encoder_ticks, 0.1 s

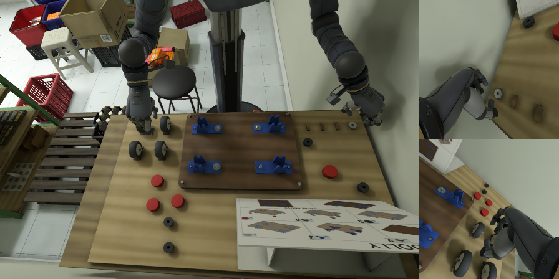R joints -21 22 25 135 22 -83 15, 362 -386 994, 1 0 -100, 95 -30 1, 22, tips 16 21 106, 17 73 108, 6 43 74, -10 40 66, -21 39 60. L joints 10 17 -19 103 -16 -91 47, 499 278 906, -11 16 -98, -84 -55 0, 23, tips 16 -21 107, 17 -73 108, 6 -44 74, -10 -41 66, -22 -39 60. Torso joints 840. Camera 801 -253 1548, -51 4 -86, 25 96 -11
1808,2297,2331,3588,2303,1102,2215,22,16,21,106,17,73,108,6,43,74,-10,40,66,-21,39,60,2160,2240,1829,3224,1869,1010,2578,23,16,-21,107,17,-73,108,6,-44,74,-10,-41,66,-22,-39,60,840

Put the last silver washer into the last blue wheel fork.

1807,2297,2332,3588,2303,1102,2215,22,16,21,106,17,73,108,6,43,74,-10,40,66,-21,39,59,2162,2237,1829,3211,1859,1013,2589,23,16,-21,107,17,-73,108,6,-44,74,-10,-41,66,-22,-39,60,840
